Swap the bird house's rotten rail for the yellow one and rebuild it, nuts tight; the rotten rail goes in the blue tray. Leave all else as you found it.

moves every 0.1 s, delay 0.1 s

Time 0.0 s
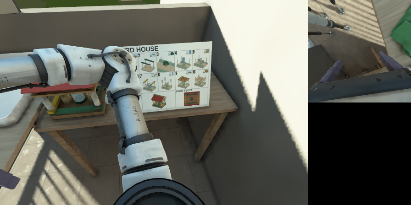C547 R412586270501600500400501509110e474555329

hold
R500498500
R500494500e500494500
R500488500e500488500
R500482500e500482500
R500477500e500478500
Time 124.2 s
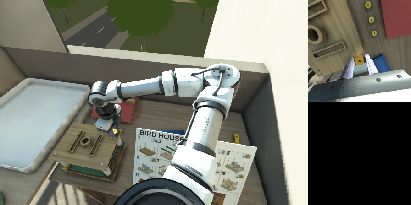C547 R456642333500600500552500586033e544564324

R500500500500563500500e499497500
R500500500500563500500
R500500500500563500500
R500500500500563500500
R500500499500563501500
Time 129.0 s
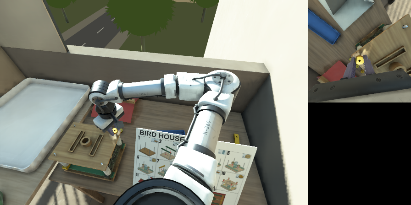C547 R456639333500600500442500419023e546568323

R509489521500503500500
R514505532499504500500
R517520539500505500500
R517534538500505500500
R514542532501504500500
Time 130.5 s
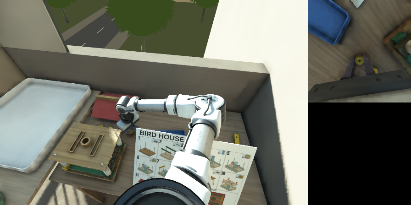C547 R466683356500600500434500425023e545593324

hold
R500500500500500500519
hold
hold
hold
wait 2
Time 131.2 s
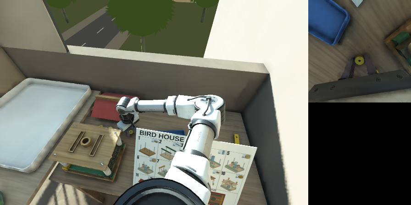C547 R466683356500600500434500425042e545593324

hold
hold
R500488500
R500475500
R500459500
R500450499e507477498
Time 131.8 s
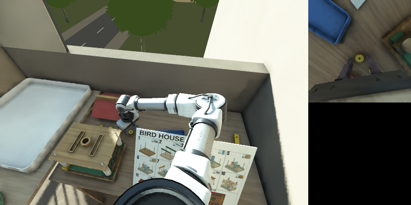C547 R466676356500600500434500425042e546588324

R499445498500501500500e506473498
R498444497499504500516
R493445493499514500500
R487449488500525500500
R480460481500537500500
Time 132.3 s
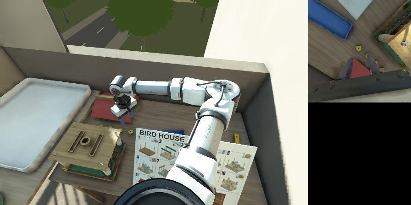C547 R464647354500600500425500434053e548573323

R477472478500545500500
R476482477499549500500
R475488477499550501500
R475490477500550501500
R475490476500550500500
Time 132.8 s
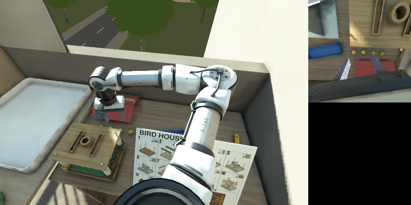C547 R452635343500600500400500509058e540565326

R474490476499550500500
R474490476499550501500
R475490476500550501500e478489506
R475490476500550501500
R475490477500550500500
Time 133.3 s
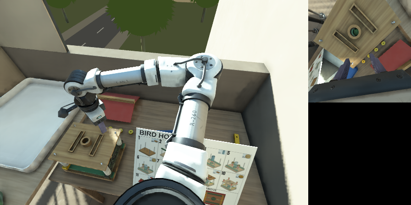C547 R439630331500600500444500583058e528558330

R476490478500548500500
R479493481500542500500
R484497484499533501500
R490505490500521501500
R495512495500511500500
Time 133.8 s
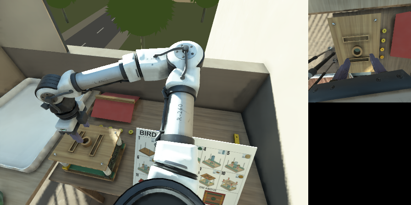C547 R429627321500600500513500599058e517552331

R498510498500504500500
R499504500
hold
hold
hold
R500509500
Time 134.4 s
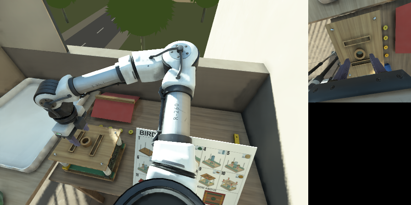C547 R428630321500600500519500598058e516553331

R500518500
R500524500
R500524501
R501521500
R501515500
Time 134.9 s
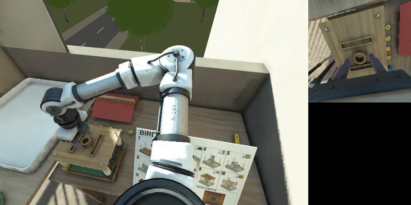C547 R428640321500600500519500598058e515558333

R500508500
hold
hold
R500500500500501500460
R500500500500500500460
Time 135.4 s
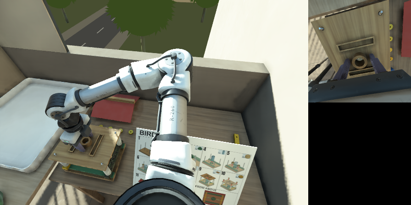C547 R428643321500600500519500598058e515559333

R500500500500500500460
hold
R500500500500500500460
R500500500500500500490
R500500500500500500490
R500500500500500500490
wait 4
R500488500
